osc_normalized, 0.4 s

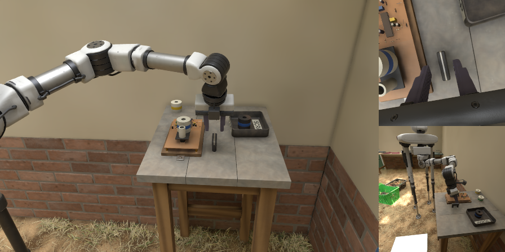R 853 49 80, 12 31 -94, 93 -36 0, 36. Camera 590 -670 496, 21 85 -47, 97 -26 -3

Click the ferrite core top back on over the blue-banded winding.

[0.002, -0.005, -0.030, 0.000, 0.000, 0.000, 0.34]
